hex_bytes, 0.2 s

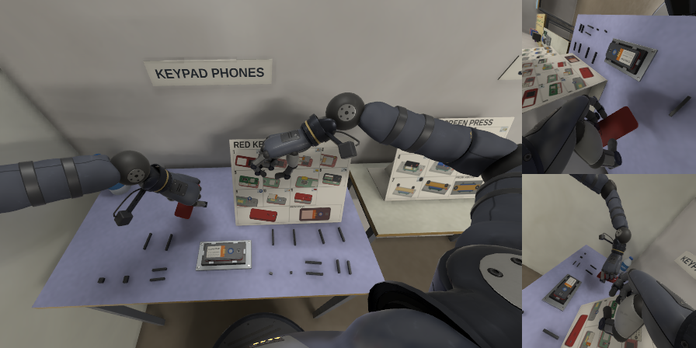R 21 385 325, -24 96 -11, -97 -25 -3, 10, tips 17 30 107, 18 65 107, 7 44 74, -10 40 66, -21 39 60. L -224 517 347, -23 87 43, -94 -31 12, 26, tips 16 -19 107, 16 -75 108, 7 -45 62, -10 -43 56, -22 -42 51. Base. Head -19 49. Camera 607, 0 75 66, 100 0 0

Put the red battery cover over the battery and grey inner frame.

800800800800800800E678008008008008008008008008008008008008008008008AB6D778A8848BCAE2E2F800800800800800800800800800800800800800800800800800800800800
